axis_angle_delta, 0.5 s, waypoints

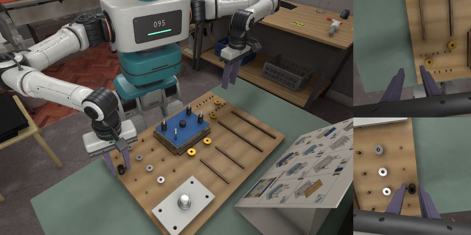R 487 -324 47, 1 0 -100, -5 -100 0, 34. L 359 212 103, 0 0 -100, 20 -98 0, 42. Base. Camera 890 -369 619, -62 38 -69, 51 86 1

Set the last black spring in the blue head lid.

right position: 0.0 0.0 0.2; gripper: 1.5
